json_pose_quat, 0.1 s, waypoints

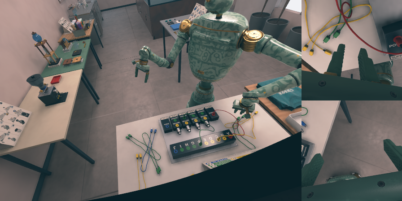R 541 -309 309, 42 0 -91, 0 -100 0, 110. L 265 385 166, -24 -10 -97, 36 -93 1, 26. Base. Camera 1033 443 985, -40 -55 -73, -71 69 -13
{"right": {"position": [0.541, -0.309, 0.309], "rotation": [0.001, 0.976, 0.002, 0.216], "gripper": 0.110}, "left": {"position": [0.265, 0.385, 0.166], "rotation": [0.026, 0.975, 0.180, -0.127], "gripper": 0.026}, "base": [0.000, 0.000, 0.000]}

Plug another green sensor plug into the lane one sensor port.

{"right": {"position": [0.541, -0.309, 0.308], "rotation": [0.003, 0.978, 0.002, 0.208]}, "left": {"position": [0.255, 0.387, 0.147], "rotation": [0.029, 0.972, 0.148, -0.181]}, "base": [0.000, 0.000, -0.001]}
